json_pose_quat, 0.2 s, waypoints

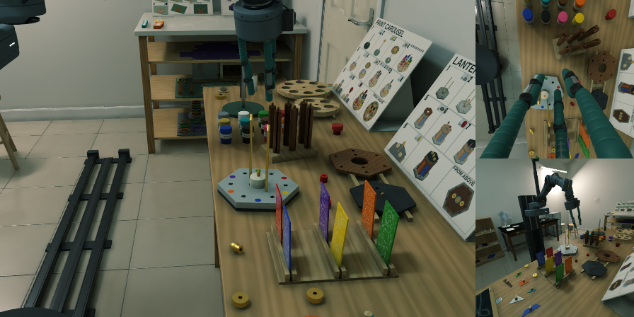R 727 -4 1037, 12 22 -97, 71 66 24, 44. Base. Camera 563 -1033 1360, 9 90 -43, 100 -10 0
{"arm": {"position": [0.727, -0.004, 1.037], "rotation": [0.013, 0.391, 0.911, 0.127], "gripper": 0.044}, "base": [0.000, 0.000, 0.000]}

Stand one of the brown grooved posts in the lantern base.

{"arm": {"position": [0.753, 0.036, 1.023], "rotation": [0.021, 0.323, 0.930, 0.174]}}
